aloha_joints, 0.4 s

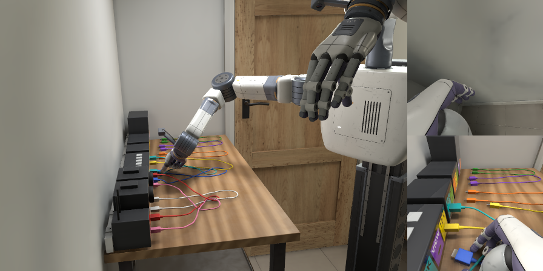R joints 86 80 -118 98 -135 91 4, 412 -643 17, 37 -44 -82, -77 -64 -1, 19, tips 16 18 124, 15 61 126, 6 43 74, -10 41 66, -21 39 59. L joints 111 35 -71 85 76 -98 47, 600 172 432, 0 0 -100, -100 0 0, 96, tips 15 12 123, 21 -106 124, 4 -106 125, -13 -107 122, -28 -104 102. Torso joints 697. Base. Camera 1104 463 551, -61 -74 -29, -77 64 -2
[1.938, 0.614, -1.246, 1.491, 1.330, -1.709, 0.825, 1.00, 0.015, 0.012, 0.123, 0.021, -0.106, 0.124, 0.004, -0.106, 0.125, -0.013, -0.107, 0.122, -0.028, -0.104, 0.102, 1.509, 1.388, -2.056, 1.704, -2.354, 1.580, 0.061, 0.20, 0.016, 0.018, 0.124, 0.015, 0.061, 0.126, 0.006, 0.043, 0.074, -0.010, 0.041, 0.066, -0.021, 0.039, 0.059, 0.697, 0.000, 0.000, 0.000]

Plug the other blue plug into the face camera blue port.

[1.940, 0.607, -1.248, 1.485, 1.329, -1.710, 0.824, 1.00, 0.015, 0.012, 0.123, 0.021, -0.106, 0.124, 0.004, -0.106, 0.125, -0.013, -0.107, 0.122, -0.028, -0.104, 0.102, 1.500, 1.369, -2.061, 1.677, -2.344, 1.578, 0.061, 0.00, 0.016, 0.035, 0.122, 0.018, 0.048, 0.122, 0.006, 0.044, 0.069, -0.010, 0.041, 0.061, -0.021, 0.039, 0.056, 0.697, 0.000, 0.000, 0.000]
